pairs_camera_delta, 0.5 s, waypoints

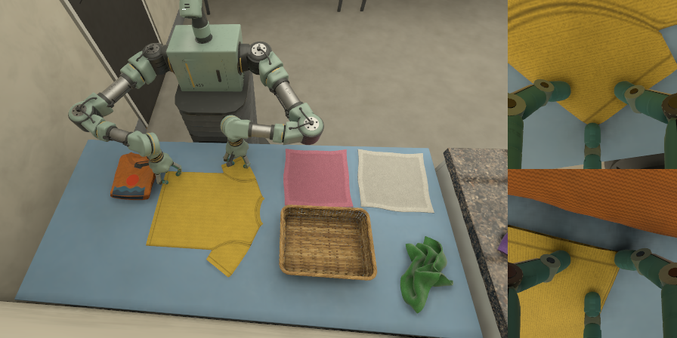R -370 27 1189, 7 49 87, 33 -83 45, 50, tips 0 -33 147, 29 17 147, -28 17 146. L -61 -36 1200, 7 50 86, -97 22 -5, 49, tips 0 33 147, 28 -16 146, -28 -16 146. Base. Camera 1835, -7 -49 -87

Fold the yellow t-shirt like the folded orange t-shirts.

R: position x=+0 y=+1 z=+2 rotation rx=+0.1 ry=-0.1 rz=-0.1 grip=-11 thumb thumb_x=+0 thumb_y=+7 thumb_z=+0 index index_x=-5 index_y=-3 index_z=+0 middle middle_x=+5 middle_y=-3 middle_z=+0 | L: position x=+0 y=+1 z=+2 rotation rx=+0.2 ry=+0.1 rz=-0.1 grip=-10 thumb thumb_x=+0 thumb_y=-7 thumb_z=+0 index index_x=-5 index_y=+3 index_z=+0 middle middle_x=+5 middle_y=+3 middle_z=+0 | base forward=+0 left=+0 turn_left=+0.0
